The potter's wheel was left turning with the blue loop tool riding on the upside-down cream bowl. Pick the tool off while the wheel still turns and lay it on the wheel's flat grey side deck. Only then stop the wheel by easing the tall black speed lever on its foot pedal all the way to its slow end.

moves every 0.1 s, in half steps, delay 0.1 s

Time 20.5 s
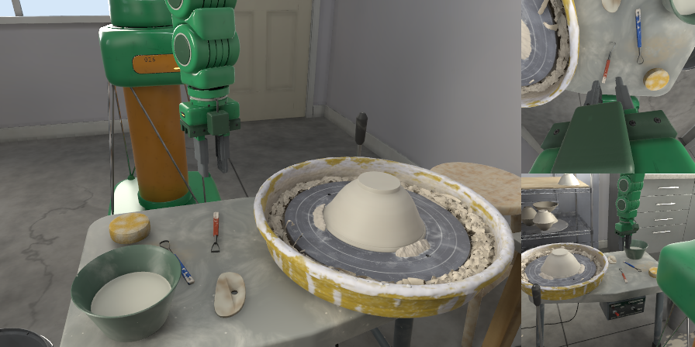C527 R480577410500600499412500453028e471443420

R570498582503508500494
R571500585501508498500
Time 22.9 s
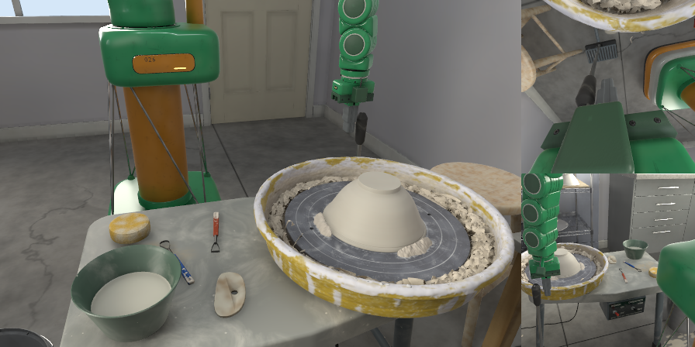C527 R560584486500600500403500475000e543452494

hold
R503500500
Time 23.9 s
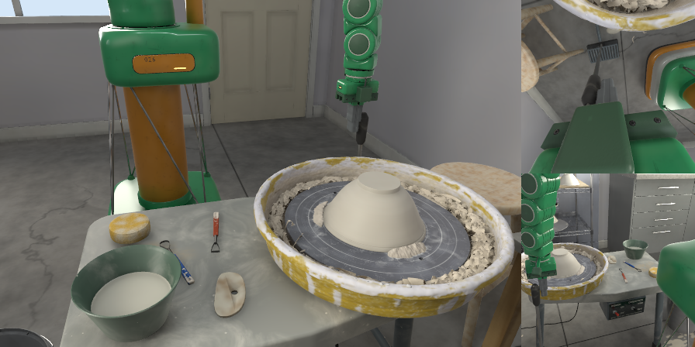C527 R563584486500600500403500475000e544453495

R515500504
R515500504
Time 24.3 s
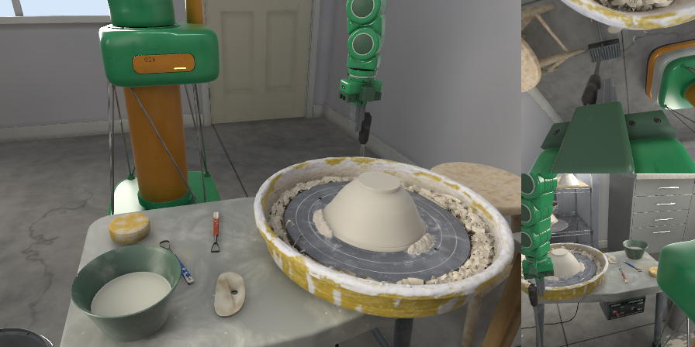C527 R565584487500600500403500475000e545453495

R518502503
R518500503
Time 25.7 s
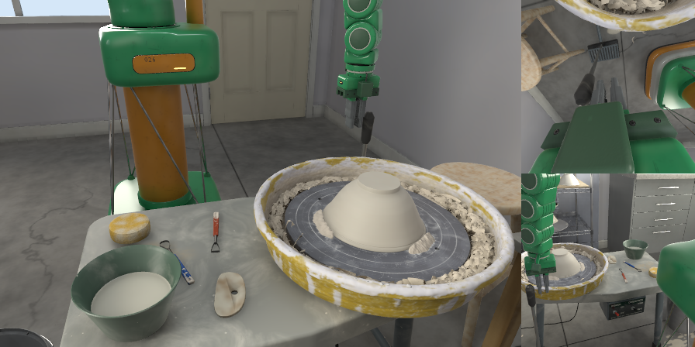C527 R562580486501600499403501475016e542448495

R468416493502502501540
R472420494500500503540
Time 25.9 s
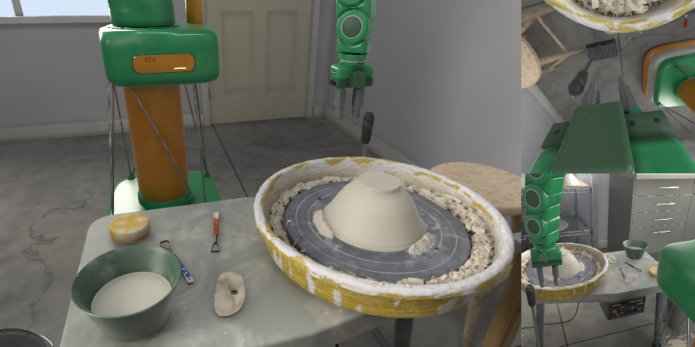C527 R557572485501600500403501475044e537441494

R475432493500498503536
R481450495
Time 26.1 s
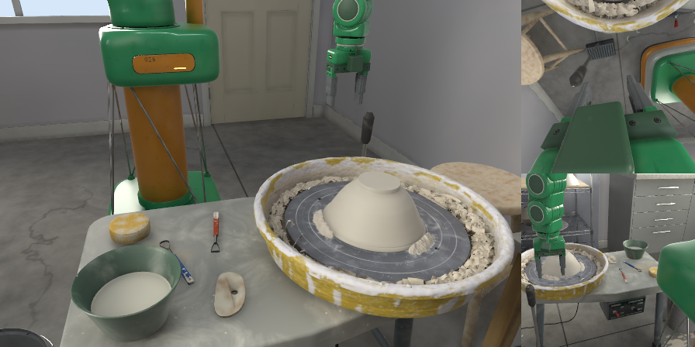C527 R554564484501600500403501475073e533433494

R490466497
R497482498
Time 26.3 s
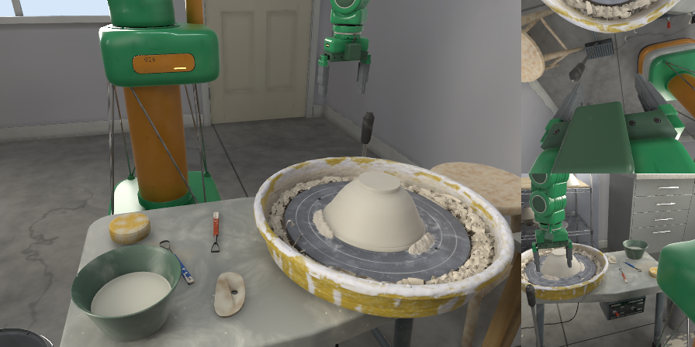C527 R552558483501600500403501475094e530428494

R498494499
hold
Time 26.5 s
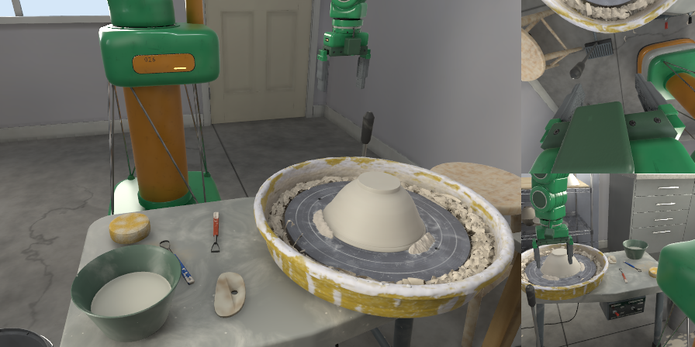C527 R552556483500600500403501475094e529426495

hold
hold
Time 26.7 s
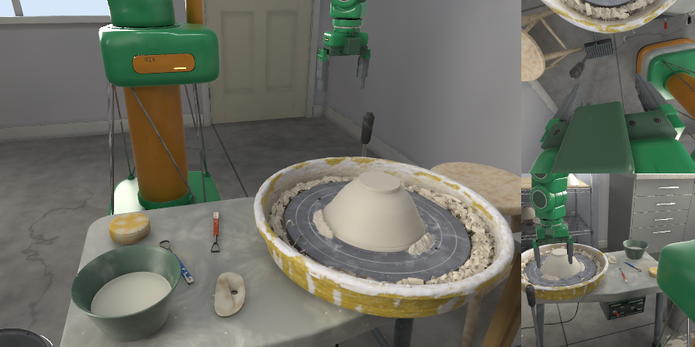C527 R552556483500600500403500475094e529426495

hold
hold
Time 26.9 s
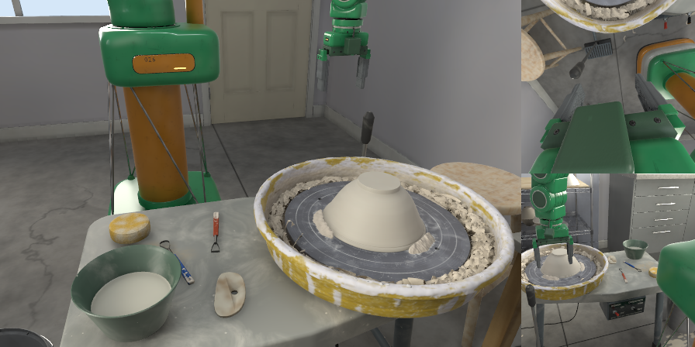C527 R552556483500600500403500475094e529426495

hold
hold
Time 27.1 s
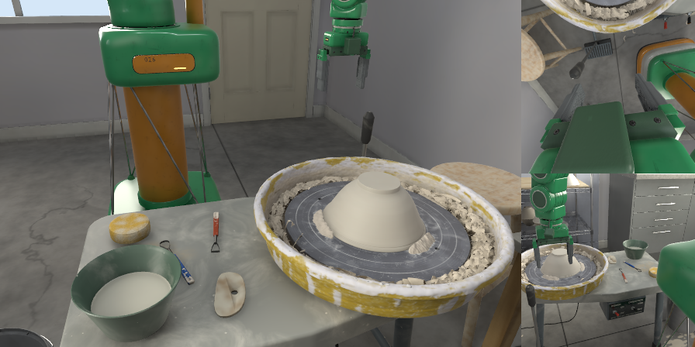C527 R552556483500600500403500475094e529426495

hold
hold
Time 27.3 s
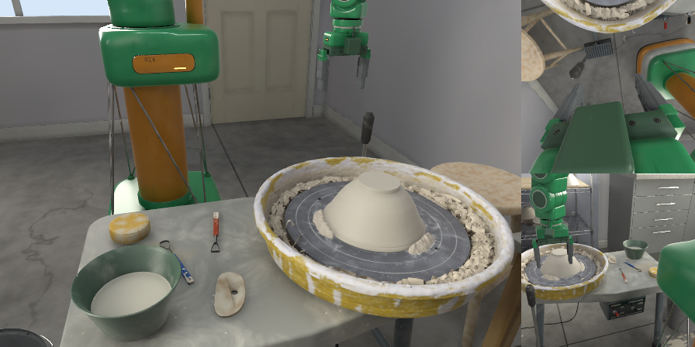C527 R552556483500600500403500475094e529426495

done
